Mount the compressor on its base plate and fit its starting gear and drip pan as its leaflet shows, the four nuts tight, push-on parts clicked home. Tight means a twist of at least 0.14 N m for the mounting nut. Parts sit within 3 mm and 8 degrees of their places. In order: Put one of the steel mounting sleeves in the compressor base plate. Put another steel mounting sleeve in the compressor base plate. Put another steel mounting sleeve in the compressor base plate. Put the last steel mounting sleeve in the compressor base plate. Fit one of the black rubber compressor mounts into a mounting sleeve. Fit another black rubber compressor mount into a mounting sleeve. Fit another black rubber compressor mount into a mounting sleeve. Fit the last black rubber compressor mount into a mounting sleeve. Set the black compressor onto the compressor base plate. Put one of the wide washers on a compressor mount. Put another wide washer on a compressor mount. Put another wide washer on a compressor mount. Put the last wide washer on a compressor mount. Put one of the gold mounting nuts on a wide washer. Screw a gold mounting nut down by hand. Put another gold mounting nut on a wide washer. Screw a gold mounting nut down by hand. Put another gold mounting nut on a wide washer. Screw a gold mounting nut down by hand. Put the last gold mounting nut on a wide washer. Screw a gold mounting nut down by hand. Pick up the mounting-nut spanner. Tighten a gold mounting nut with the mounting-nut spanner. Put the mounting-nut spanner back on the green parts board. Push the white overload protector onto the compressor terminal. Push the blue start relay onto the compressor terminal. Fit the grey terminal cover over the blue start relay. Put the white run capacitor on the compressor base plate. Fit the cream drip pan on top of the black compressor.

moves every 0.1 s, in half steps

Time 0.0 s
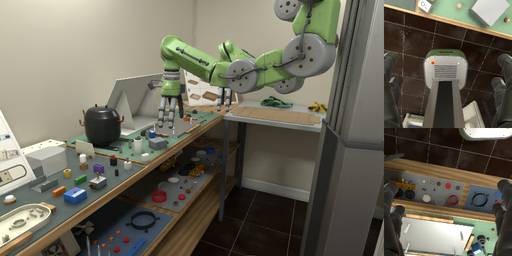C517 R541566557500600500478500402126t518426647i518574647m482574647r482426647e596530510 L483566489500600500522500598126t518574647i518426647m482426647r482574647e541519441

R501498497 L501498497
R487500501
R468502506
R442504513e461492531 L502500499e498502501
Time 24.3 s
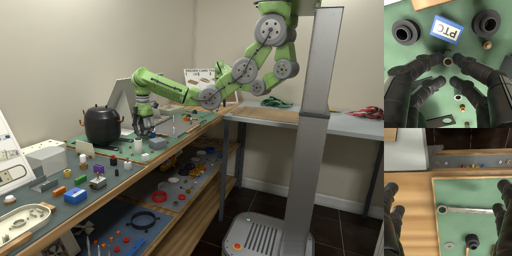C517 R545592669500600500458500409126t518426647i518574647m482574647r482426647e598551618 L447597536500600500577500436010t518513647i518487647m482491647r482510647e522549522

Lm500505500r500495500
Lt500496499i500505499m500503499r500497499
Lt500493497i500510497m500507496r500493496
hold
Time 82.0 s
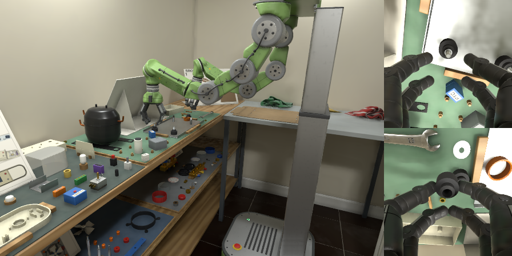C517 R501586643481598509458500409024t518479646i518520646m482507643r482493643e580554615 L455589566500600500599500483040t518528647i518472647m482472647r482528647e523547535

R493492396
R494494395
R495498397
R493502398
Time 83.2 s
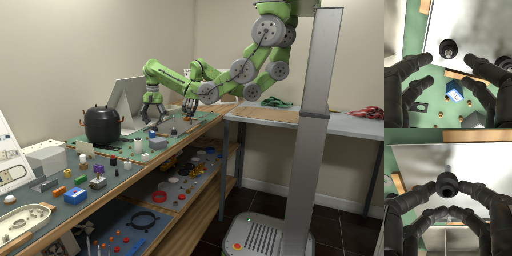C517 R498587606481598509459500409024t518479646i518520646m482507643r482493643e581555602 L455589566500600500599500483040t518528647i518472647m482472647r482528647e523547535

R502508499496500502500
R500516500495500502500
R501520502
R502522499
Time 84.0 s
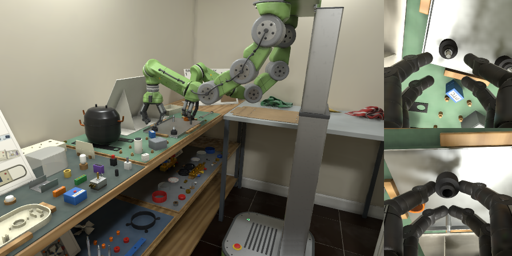C517 R498592606480598506459498409025t518479646i518520647m482507643r482493643e583557602 L455589566500600500599500483040t518528647i518472647m482472647r482528647e523547535

R498500505
R496500502
R498500496
R503500492
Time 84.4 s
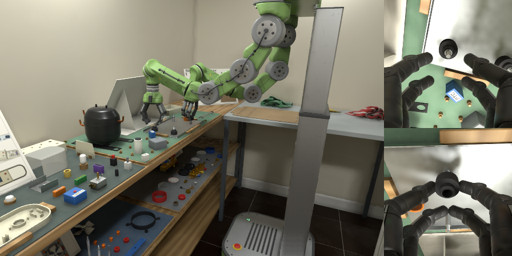C517 R497592605480598506459498409026t518479646i518520647m482507643r482493643e582557602 L455589566500600500599500483040t518528647i518472647m482472647r482528647e523547535

R506500495
R509500500
R506500504
R502500505
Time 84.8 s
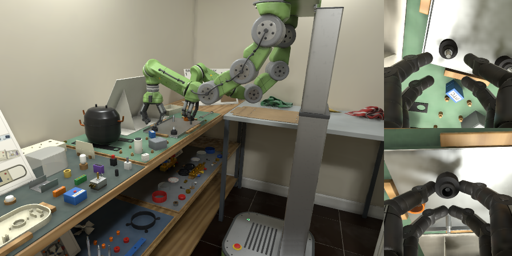C517 R498593606480598506459498409026t518479646i518521647m482507643r482493643e583557602 L455589566500600500599500483040t518528647i518472647m482472647r482528647e523547535

R499500503
R496500502
R500500500
R504500498
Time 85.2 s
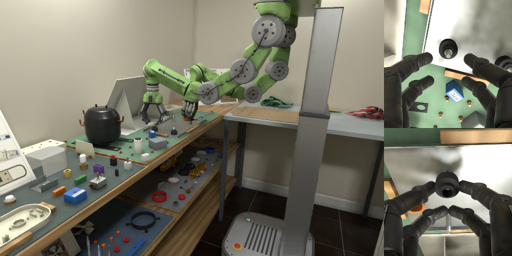C517 R497593606480598506459498409026t518479646i518521647m482507643r482493643e582557602 L455589566500600500599500483040t518528647i518472647m482472647r482528647e523547535

R505500498
hold
hold
hold
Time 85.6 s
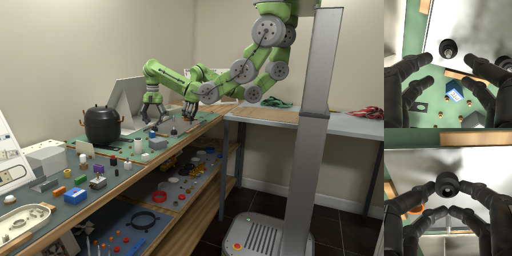C517 R497593606480598506459498409026t518479646i518521647m482507643r482493643e583558602 L455589566500600500599500483040t518528647i518472647m482472647r482528647e523547535

R502510499
R502520499
R502524499
R502520499
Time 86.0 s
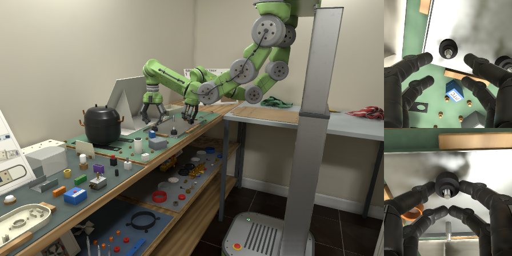C517 R497597605481598506459498409026t518479647i518521647m482507643r482493643e583558602 L455589566500600500599500483040t518528647i518472647m482472647r482528647e523547535

R503512501
hold
hold
hold
Rt500505499i500493498
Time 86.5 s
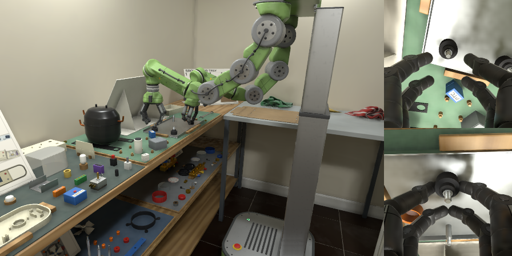C517 R497598606480598506459498409026t518479647i518521647m482507643r482493643e584559602 L455589566500600500599500483040t518528647i518472647m482472647r482528647e523547535

Rt500499500i500499500
Ri500501500m500501500r500499500
Rt500499500i500502500m500502500r500498500
Rt500499499m500503500r500497500
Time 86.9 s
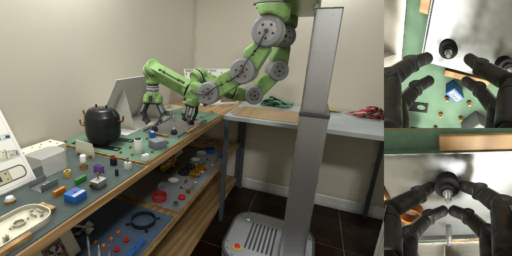C517 R497598606480598506459498409030t518477647i518522647m482508643r482492643e584559602 L455589566500600500599500483040t518528647i518472647m482472647r482528647e523547535

Rt500497499i500503499m500504500r500496500
Rt500493499i500506499m500514502r500486502
Rt500495500m500515503r500485503
Rt500499501i500503500m500514503r500486503
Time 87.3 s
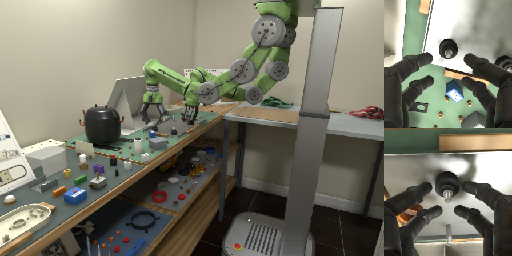C517 R497598606480598506459498409040t518471646i518527646m482519644r482481644e584559602 L455589566500600500599500483040t518528647i518472647m482472647r482528647e523547535

Rm500508502r500492502
hold
Rm500502501r500498501
hold
Rm500501500r500499500
hold
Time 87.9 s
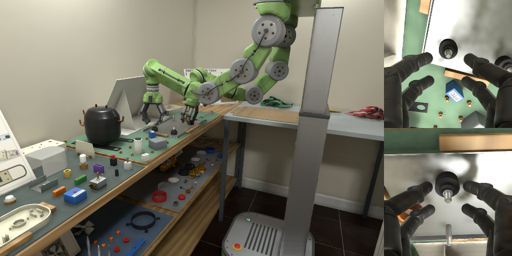C517 R497598606480598506459498409040t518472647i518528646m482527647r482473647e584559602 L455589566500600500599500483040t518528647i518472647m482472647r482528647e523547535

R502488499t500498500i500502500m500503500r500497500
R502468499
R501452506499506498500t500498500r500498500
R502446519496516495500m500501500
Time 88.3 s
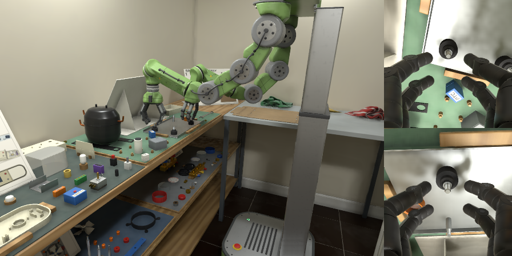C517 R497593606481598507457498410043t518471647i518530646m482530647r482470646e582557602 L455589566500600500599500483040t518528647i518472647m482472647r482528647e523547535

R502450543490538493500
R503464575485568491500
R504482597484586490500
R506498607485594491500
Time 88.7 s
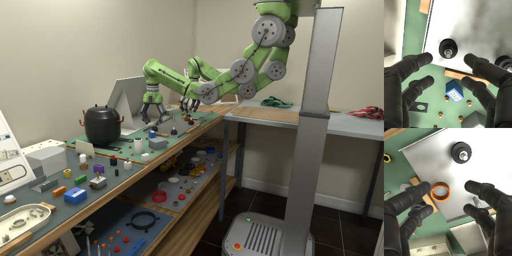C517 R498585620489599504423494436044t518470647i518530646m482530647r482470646e576553608 L455589566500600500599500483040t518528647i518472647m482472647r482528647e523547535

R508508606488594492500
R506516600491592491500
R503520584493582490500
R499522562496566491500
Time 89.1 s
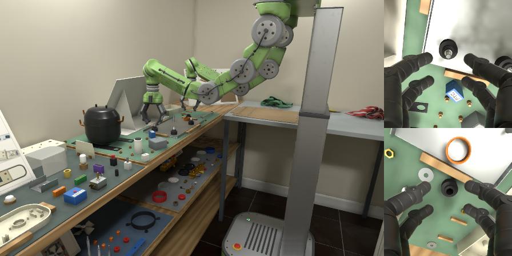C517 R499589641497600500400497498044t518470647i518530646m482530647r482470646e570551617 L455589566500600500599500483040t518528647i518472647m482472647r482528647e523547535

R498516534498542495500
R500506511
R503500501
hold
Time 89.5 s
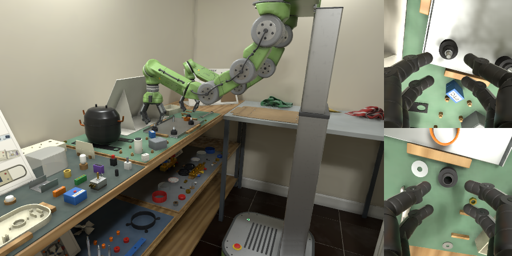C517 R498591645500600499401500517044t518470647i518530646m482530647r482470646e568550620 L455589566500600500599500483040t518528647i518472647m482472647r482528647e523547535

hold
hold
R502518499
R502536499
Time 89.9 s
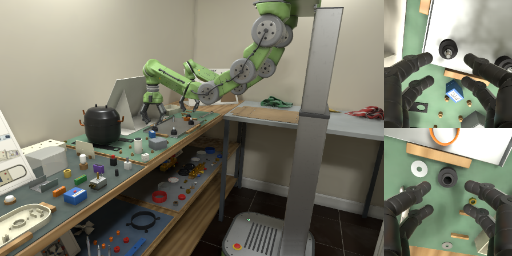C517 R498592645500600499401500516044t518470647i518530646m482530647r482470646e568550620 L455589566500600500599500483040t518528647i518472647m482472647r482528647e523547535

R504544498502500499500
R504538498
R504522498
hold
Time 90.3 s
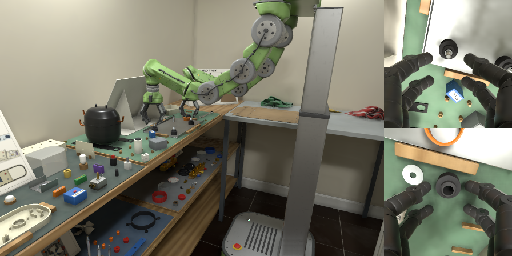C517 R498600645501600500401501517044t518470647i518530646m482530647r482470646e569553619 L455589566500600500599500483040t518528647i518472647m482472647r482528647e523547535

hold
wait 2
Rt500506500i500495500m500495500r500505500
Rt500512500i500489500m500489500r500511500
Rt500512500i500488500m500488500r500512500
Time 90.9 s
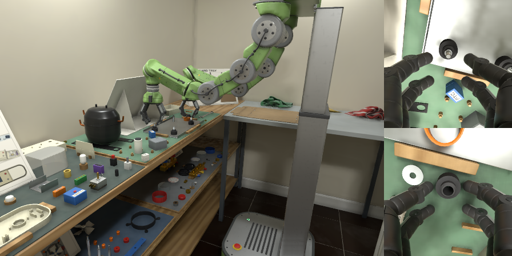C517 R498600645500600500401500516034t518476647i518526646m482526647r482474646e570553619 L455589566500600500599500483040t518528647i518472647m482472647r482528647e523547535

Rt500503499i500496499m500496499r500504499
Rt500505498i500492498m500494498r500506498
R502500499t500508496i500487495m500491496r500509496
Rt500509497
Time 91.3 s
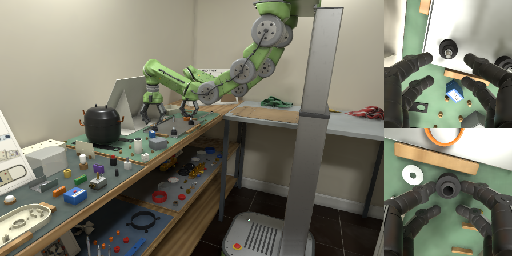C517 R498600645500600500401500516027t518479647i518522646m482517645r482484645e570553619 L455589566500600500599500483040t518528647i518472647m482472647r482528647e523547535

Rt500511497i500486496m500492498r500508498
hold
hold
hold
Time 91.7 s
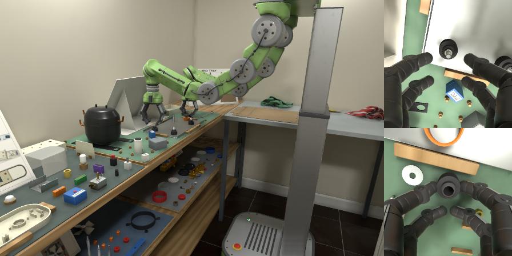C517 R498600645500600500401500516025t518481647i518521646m482509643r482491643e570553619 L455589566500600500599500483040t518528647i518472647m482472647r482528647e523547535

hold
hold
R502480499500502500500
R498462495500504500500
R484448474500514500500
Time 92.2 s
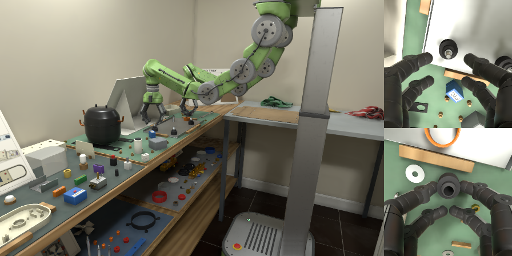C517 R498596644500600500402500519025t518481647i518521646m482509643r482491643e569552619 L455589566500600500599500483040t518528647i518472647m482472647r482528647e523547535

R468444453500526500500
R455450435500536500500
R447462425500542500500
R445480422500544500500
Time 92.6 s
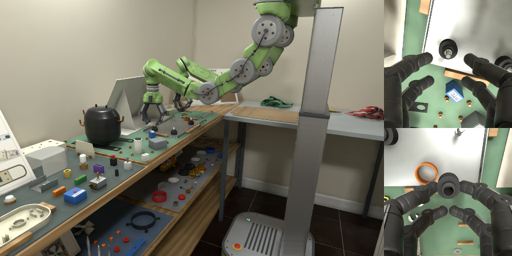C517 R487587630500600501411500545025t518481647i518521646m482509643r482491643e561547615 L455589566500600500599500483040t518528647i518472647m482472647r482528647e523547535

R447492425498544501500
R459502442499534503500
R473506460499524503500
R488506479
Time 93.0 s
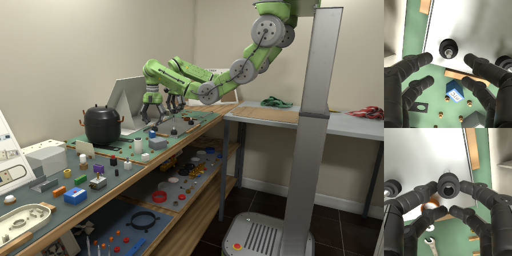C517 R479588619501600500423500564025t518481647i518521646m482509643r482491643e554543610 L454589566500600500599500483040t518528647i518472647m482472647r482528647e523547535

hold
hold
hold
hold
hold
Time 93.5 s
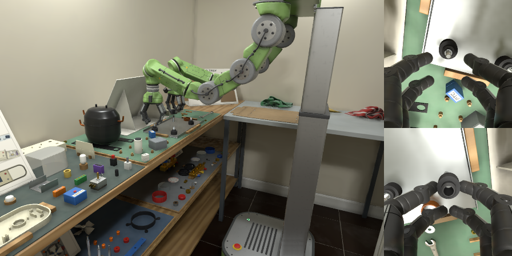C517 R479588619500600500423500564025t518481647i518521646m482509643r482491643e554543610 L455589566500600500599500483040t518528647i518472647m482472647r482528647e523547535

R504498500
hold
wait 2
R504506500503502501500
R504514498504502505500
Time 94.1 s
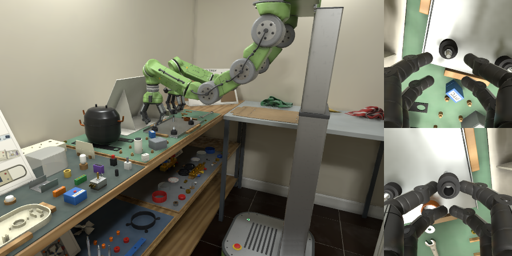C517 R479588619500600500423499564025t518481647i518521646m482509643r482491643e554543610 L455589566500600500599500483040t518528647i518472647m482472647r482528647e523547535

R504518498
R504518498
R504512498
R506506499
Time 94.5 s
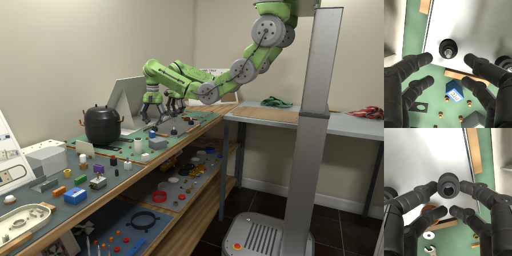C517 R479592619498600502423497564025t518481647i518521646m482509643r482491643e556545609 L455589566500600500599500483040t518528647i518472647m482472647r482528647e523547535

R505502502
R502500505
R499500503
R496500500
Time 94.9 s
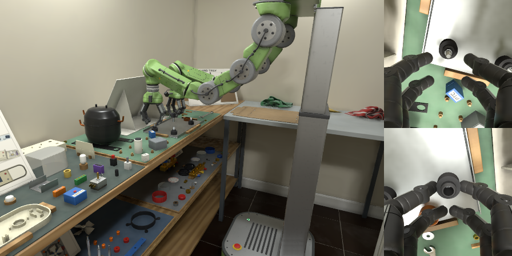C517 R479593619498600502423497564026t518480647i518522647m482509643r482491643e556545609 L455589566500600500599500483040t518528647i518472647m482472647r482528647e523547535

R498498496
R502498495
R505500498
R509500500
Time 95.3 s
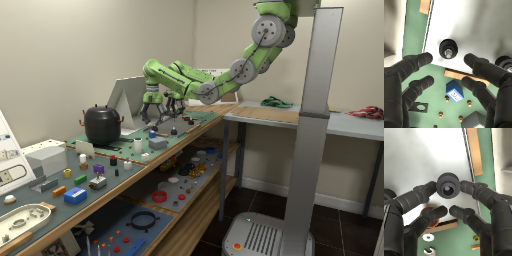C517 R479593619498600502423497564026t518480647i518522647m482509643r482491643e556545609 L455589566500600500599500483040t518528647i518472647m482472647r482528647e523547535

R508500503
R504500505
R500500504
R496502502
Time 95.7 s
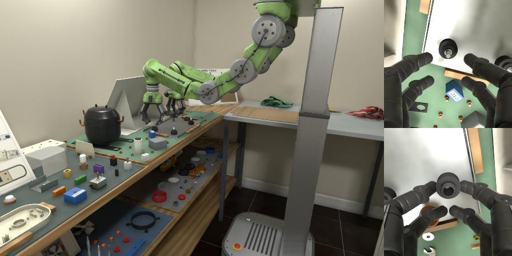C517 R479593619498600502423497564026t518480647i518522647m482509643r482491643e556545609 L455589566500600500599500483040t518528647i518472647m482472647r482528647e523547535

R499502498
R504502498
hold
hold
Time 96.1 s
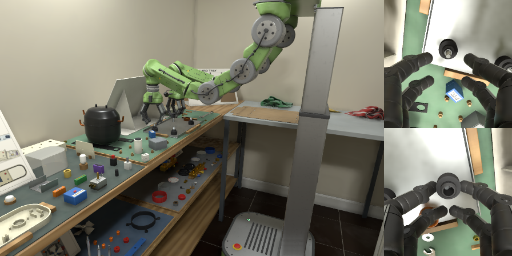C517 R479593619498600501424497564026t518480647i518522647m482509643r482491643e556545609 L455589566500600500599500483040t518528647i518472647m482472647r482528647e523547535

R504496498
R504490498
R505492498
R508496499
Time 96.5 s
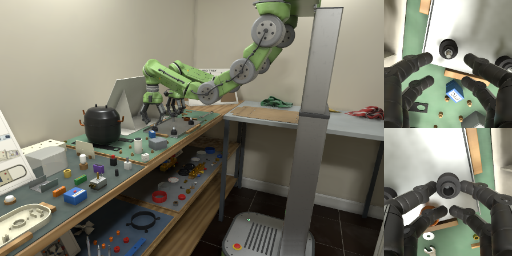C517 R479592619498600501423497564026t518480647i518522647m482509643r482491643e556545609 L454589566500600500599500483040t518528647i518472647m482472647r482528647e523547535

R505500502
R501500506
R498500505
R496498500
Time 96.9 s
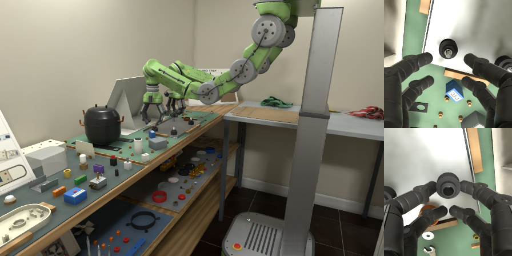C517 R479593619498600502423497564026t518480647i518522647m482509643r482491643e556545610 L455589566500600500599500483040t518528647i518472647m482472647r482528647e523547535

R498498495
R501498493
R507500497
R511500500
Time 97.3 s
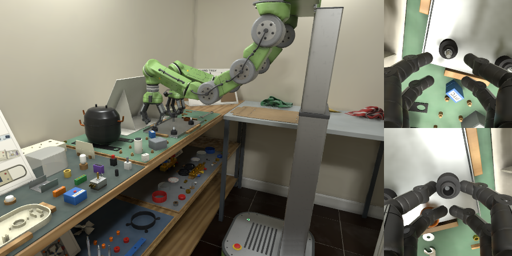C517 R479593618498600502423497564026t518480647i518522647m482509643r482491643e556545609 L455589566500600500599500483040t518528647i518472647m482472647r482528647e523547535

R509500505
R501498508
R498498505
R496498500
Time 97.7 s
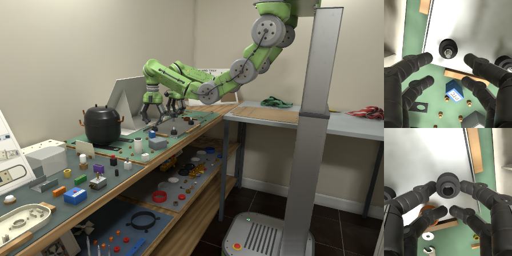C517 R479593619498600502423497564026t518480647i518522647m482509643r482491643e556545610 L455589566500600500599500483040t518528647i518472647m482472647r482528647e523547535

R498500495
R501500493
R507500497
R511500500
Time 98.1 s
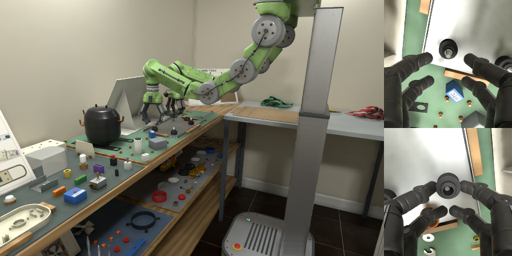C517 R479593618498600502423497564026t518480647i518522647m482509643r482491643e556545609 L455589566500600500599500483040t518528647i518472647m482472647r482528647e523547535

R509500505
R503500507
R499500503
R499500498
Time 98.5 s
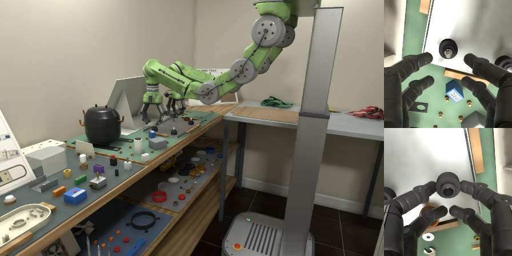C517 R479593619498600501423498564026t518480647i518522647m482509643r482491643e556546609 L455589566500600500599500483040t518528647i518472647m482472647r482528647e523547535

hold
hold
hold
R503510501
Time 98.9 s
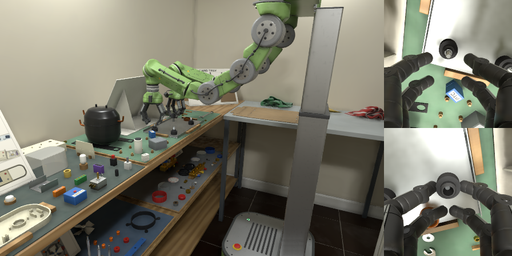C517 R479594619498600502423497564026t518480647i518522647m482509643r482491643e556545609 L455589566500600500599500483040t518528647i518472647m482472647r482528647e523547535

R502520499
R502524499
R503522501
R503512501
